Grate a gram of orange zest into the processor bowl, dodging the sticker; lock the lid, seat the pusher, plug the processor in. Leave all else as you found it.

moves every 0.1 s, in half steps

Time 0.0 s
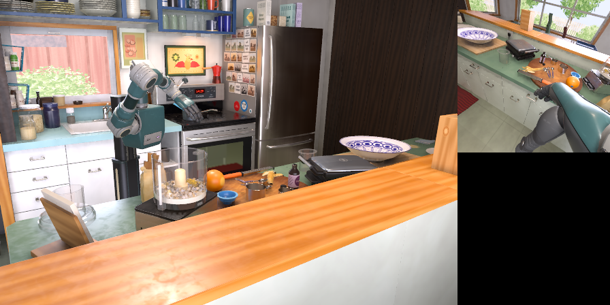C516 R452583731533591525566497425096t515488623i521606624m504606625r487607622l472604602e402526659

R499500504
R498498503
R499490502e500492500
R499480502e500480500
R501472503e502472501
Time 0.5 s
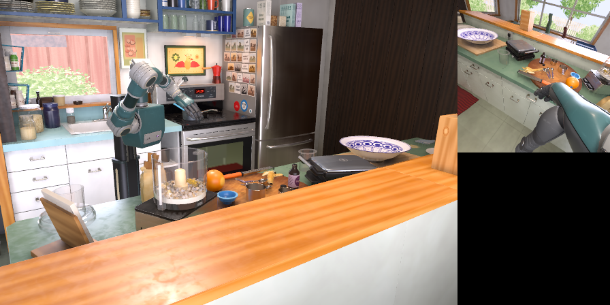C516 R452581731533591525566497425096t515488623i521606624m504606625r487607622l472604602e402523658

R499466504e502466501
R499458504e500460500
R498450503e498458499
R499448502e497458498
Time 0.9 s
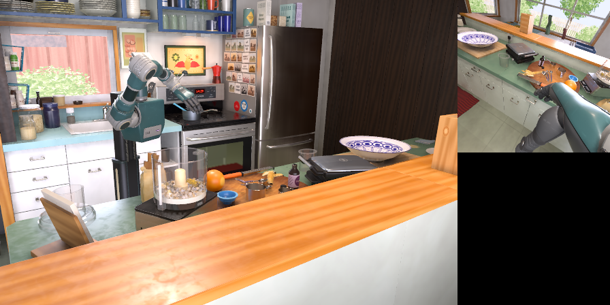C516 R452571731533591526566497425096t515488623i521606624m504606625r487607622l472604602e402515658

R501456503e498458499
R499460504e500460500
R499460504e500462500
R499462502e501462498
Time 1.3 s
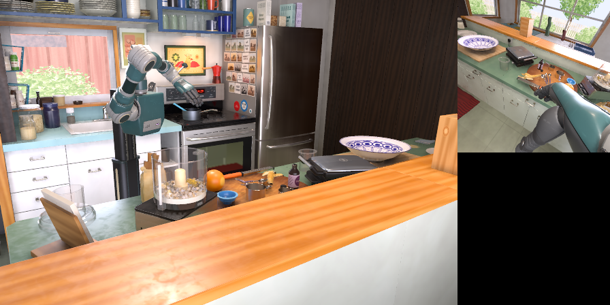C516 R452563731533591526566497425096t515488623i521606624m504606625r487607622l472604602e402506658

R499460502e501460498
R499458504e500458500
R499460504e502460501
R499458504e501460498
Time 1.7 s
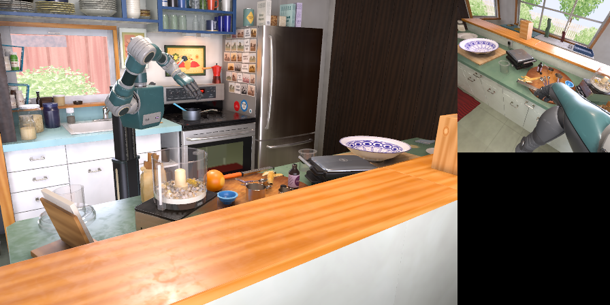C516 R452554731533591526566497425096t515488623i521606624m504606625r487607622l472604602e402497658

R498460503e501460498
R498458503e500460500
R501460503e500460500
R501460503e500460500
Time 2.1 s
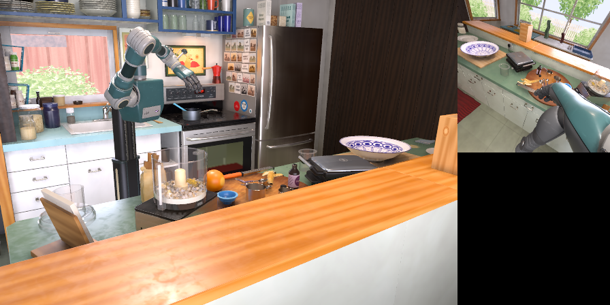C516 R452544731533591525566497425096t515488623i521606624m504606625r487607622l472604602e402488658

R499462504e501460498
R498460503e501460498
R498458503e500460500
R499458504e500460500
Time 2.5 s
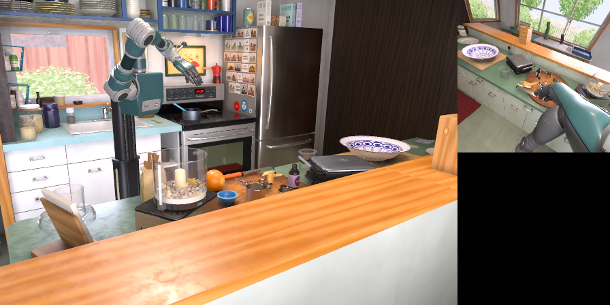C516 R452535731533591526566497425096t515488623i521606624m504606625r487607622l472604602e402479658

R499462504e502460501
R499460504e501460498
R499458504e501460498
R499458502e501460498
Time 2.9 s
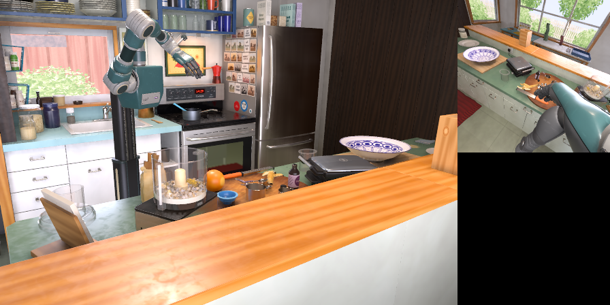C516 R452526731533591526566497425096t515488623i521606624m504606625r487607622l472604602e402470658

R498462503e501458498
R499468504e503460502
R499476504e504468501
R499486504e503480499
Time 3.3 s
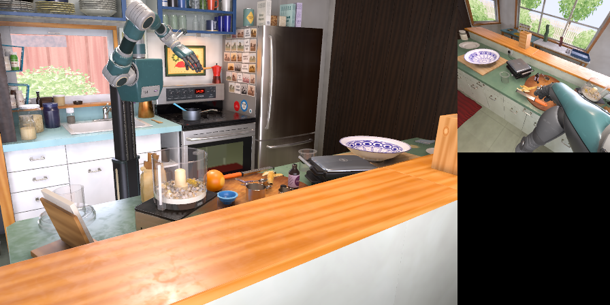C516 R452519731533591525566497425096t515488623i521606624m504606625r487607622l472604602e402462658

R499494504
hold
R498498503
hold
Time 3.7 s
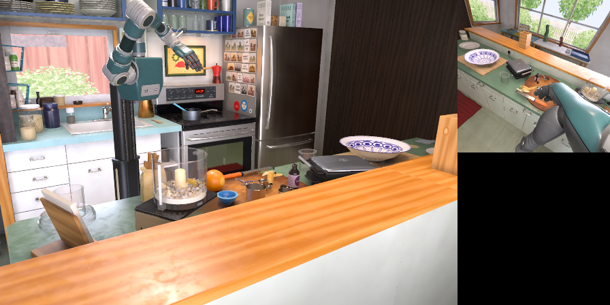C516 R452518731533591525566497425096t515488623i521606624m504606625r487607622l472604602e402461659

hold
hold
B505503494
B514509483
B524516471
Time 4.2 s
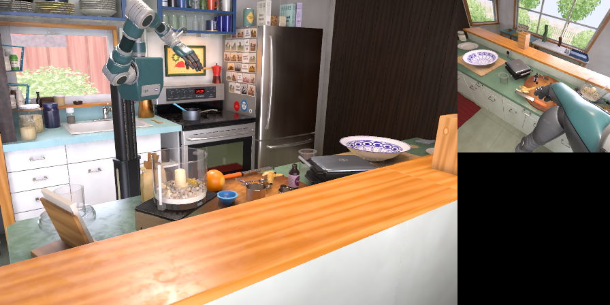C516 R453518729534591525564496424096t515488623i521606624m504606625r487607622l472604602e403461658

B533522461
B540526453
B546529446
B549530442
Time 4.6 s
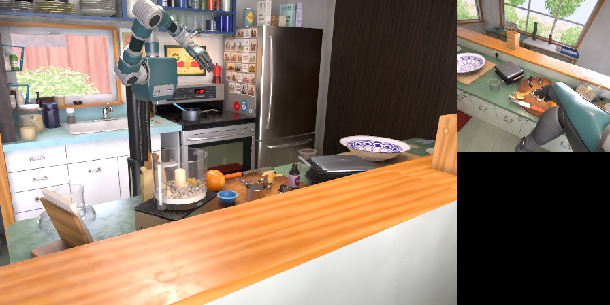C516 R473518718537591520553496415096t515488623i521606624m504606625r487607622l472604602e412461654

B551531440
B550530441
B547529444
B542526449
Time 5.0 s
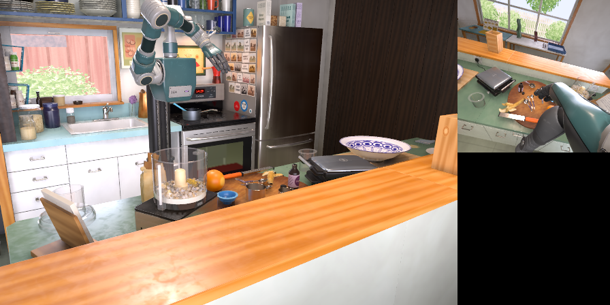C516 R493518698540591513537497407096t515488623i521606624m504606625r487607622l472604602e422461646

B536522457
B528518467
B518512478
B508506489
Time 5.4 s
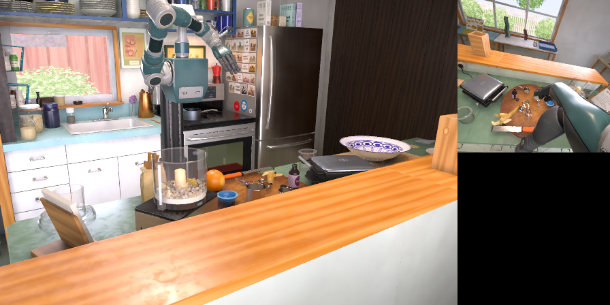C516 R503518684541591509527497404096t515488623i521606624m504606625r487607622l472604602e427460641

hold
hold
hold
hold
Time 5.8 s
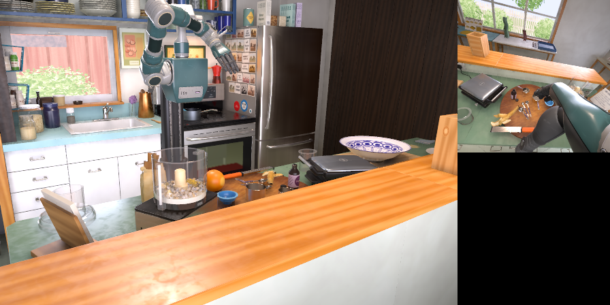C516 R502518685541591508527496404096t515488623i521606624m504606625r487607622l472604602e427460641

hold
hold
hold
hold
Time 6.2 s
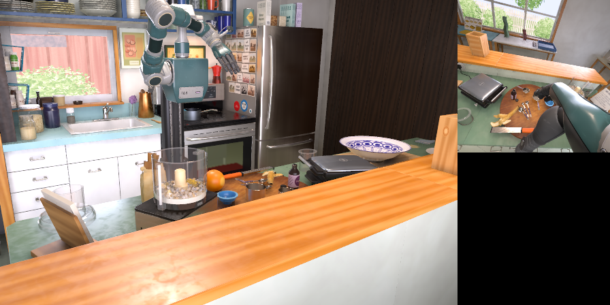C516 R503518684541591509527497404096t515488623i521606624m504606625r487607622l472604602e427461641

hold
hold
hold
Ri501500500r500487501l500497502
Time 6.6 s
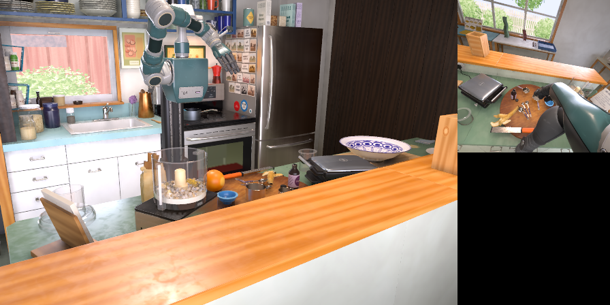C516 R503518684541591508527497404096t515488623i521606624m504606625r487607622l472604602e427461641

Ri502500500m501500500r500460494l502476507
Ri502500500m502500500r502439468l506444494
Rm502500500r503450451l507440465
Rr502476457l504463454
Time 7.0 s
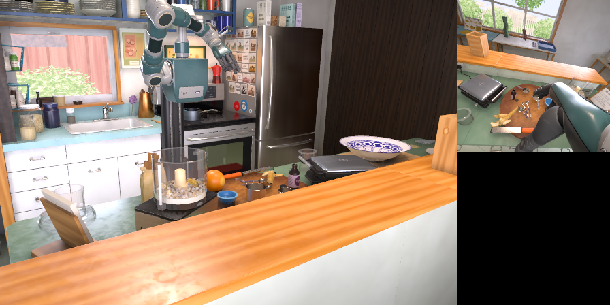C516 R503518684541591508527497404096t515488623i523605624m506606625r489544592l477548595e427461641

Rr501495479l501492467
Rl500501486
Rr500500495l501501495
R502502501r500501495
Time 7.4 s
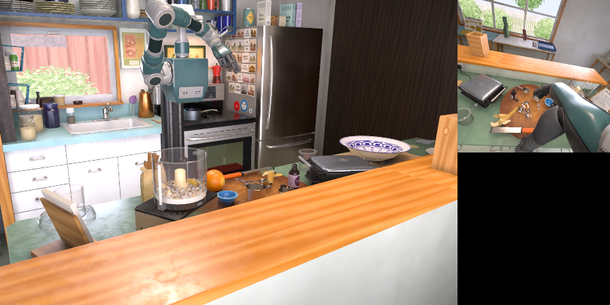C516 R503518684541591508527497404096t515488623i523606624m506606625r490539570l479539561e427461641

R507508493499500502500
R514520478496500502500e513522480
R522536464495498504500e521536468
R526554450493498507500e524548461
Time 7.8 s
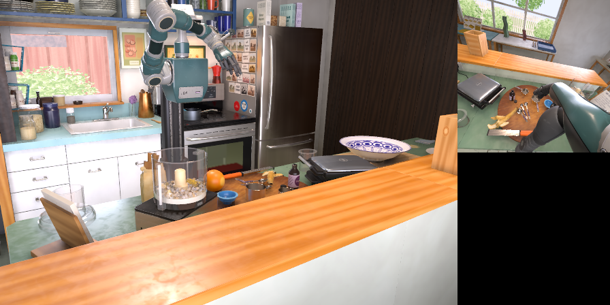C516 R505521680540591507527495404096t515488623i523606624m506606625r490540566l479539560e429465637

R527568441490498508500e527560456
R524582439489496509500e530574451
R521598440487494513500e532584449
R514614442486492514500e529596452
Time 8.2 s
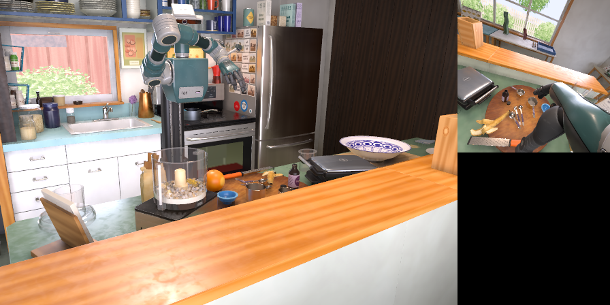C516 R511541664532595500531490405096t515488623i523606624m506606625r490540566l479539560e436481627

R508624452486490514500e527604456
R498628463484488516500e524606463
R491628474484486516500e518610469
R483622489487484516500e513610477
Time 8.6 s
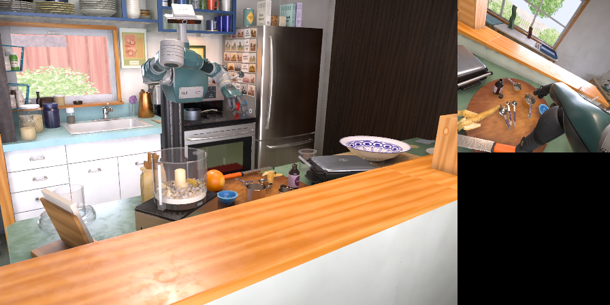C516 R510569654520598492541485410096t515488623i523606624m506606625r490540566l479539560e441504618

R477612499488484514500e505598482
R477598506491484511500e502586489
R478582512493488510500e500576493
R481562514494490508500
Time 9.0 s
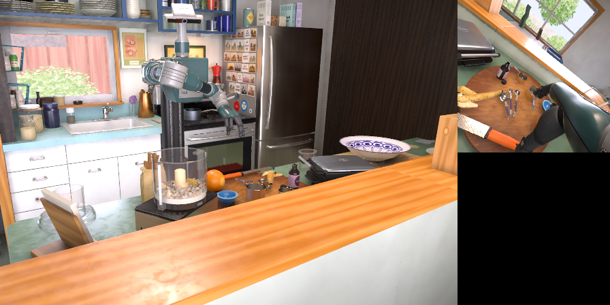C516 R506589654513598488551483416096t515488623i523606624m506606625r490540566l479539560e442523616

R487542513497492505500e497536498
R492522509e496524499
Re497510501
hold
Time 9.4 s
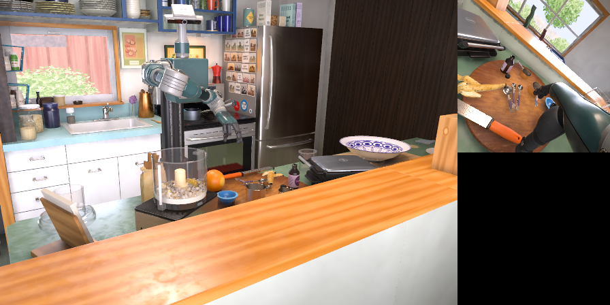C516 R503597655510599486555483419096t515488623i523606624m506606625r490540566l479539560e442528616

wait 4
R501498506
hold
hold
R511542505504498505500t500501500i500497501m500499500
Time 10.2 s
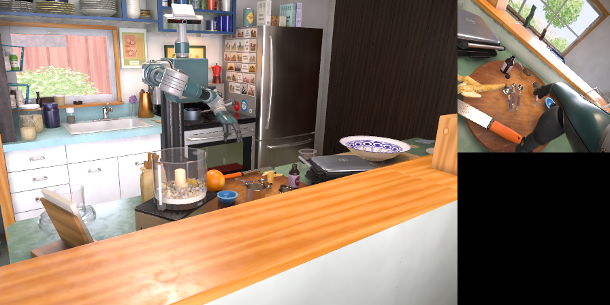C516 R503597656510599487556483419096t515488623i523606624m506606625r490540566l479539560e442528616

R521584504509498508500t500506501i500490501m500493500
R524600504512500508500t500512501i500485501m500488500e508554510
R524596504512500508500t500514501i501488500m500488500e504558512
R521594504510500507500t500512500i501489500m500488500e488584514
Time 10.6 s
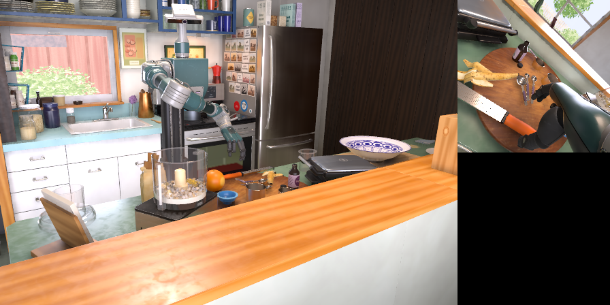C516 R508619656503600495557495418076t515501624i524590625m506594625r490540566l479539560e444540619

R518590505510500507500t500511500i500489500m500488500e484586516
R512576503t500513500i500489500m500488500
R506558502502498501500t500511500i500496500m500488500
R502546504t500504500i500495500m500495500e488540511
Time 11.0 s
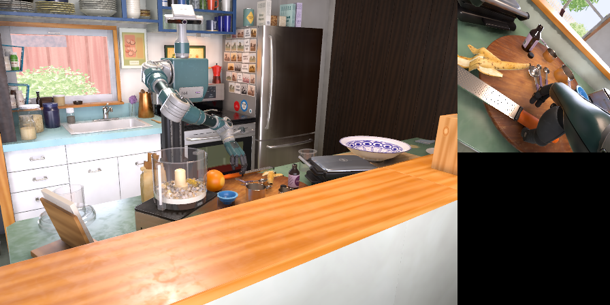C516 R510635656499600499558499418049t515515624i524579626m506579625r490540566l479539560e442554622

R501540503501500498500t500503500i500497500m500496500e481544511
R499524502t500501500i500498500l500500499e486530507
Rt500507499i500497499m500496499r500500498l500500498e493510503
R501500503t500501500i500499500m500499500r500500499l500500499
